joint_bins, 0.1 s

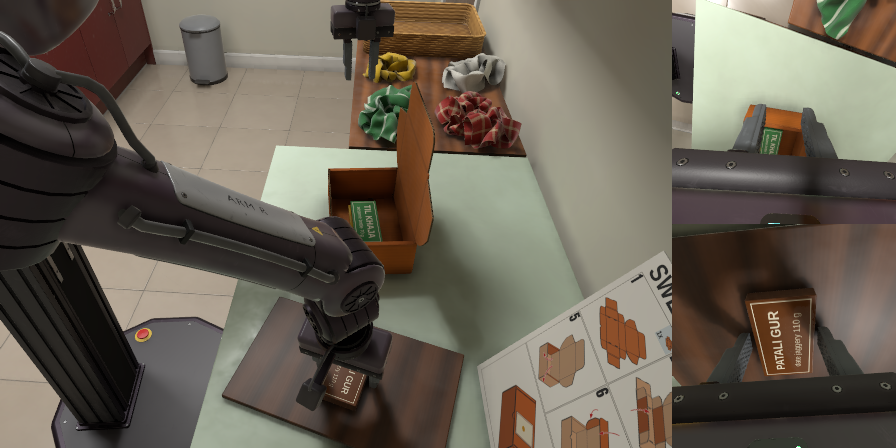R joints 67 50 -114 77 -37 2 51, 470 -298 25, 8 19 -98, -91 41 0, 68. L joints 103 38 -124 88 -62 12 55, 530 229 226, 0 -4 -100, 100 9 0, 36. Torso joints 907. Base. Camera 420 -657 641, 6 73 -68, 100 -6 1

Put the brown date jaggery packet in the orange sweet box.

128 128 128 128 128 128 128 114 128 128 128 128 128 128 128 84 128 128 128 128
